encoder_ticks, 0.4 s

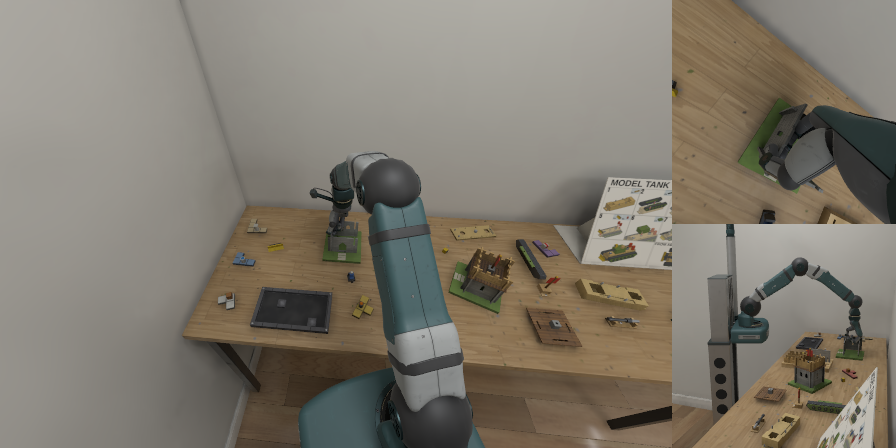R joints 2 45 82 52 26, 612 12 874, -52 28 -81, 71 -38 -59, 0, tips 35 36 106, 20 38 106, 6 43 74. Torso joints 598. Base. Camera 19 154 1552, 68 -17 -71, -24 -97 0
2067,2561,2983,2640,2348,0,35,36,106,20,38,106,6,43,74,598,0,0,2048

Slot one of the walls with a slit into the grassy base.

2067,2571,2984,2629,2349,0,32,37,106,20,38,106,6,43,74,598,0,0,2048
